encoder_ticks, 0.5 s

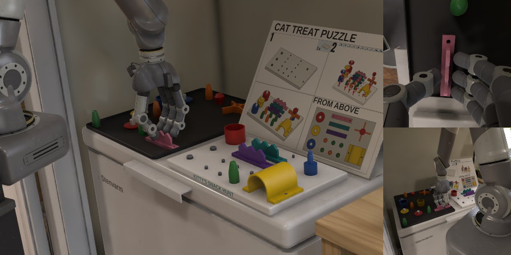R joints 6 17 -13 132 -2 37 -16, 429 -121 47, 0 0 -100, 95 -32 0, 15, tips 0 -20 176, 30 18 178, 0 18 178, -30 18 178. Torso joints 743. Base. Camera -756 -1031 591, 77 53 -35, 54 -84 -9
2120,2245,1901,3545,2022,2471,1871,15,0,-20,176,30,18,178,0,18,178,-30,18,178,743,0,0,2048

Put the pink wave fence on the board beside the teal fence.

2121,2245,1902,3546,2024,2468,1870,3,0,-13,176,30,11,178,0,12,178,-30,11,178,743,0,0,2048
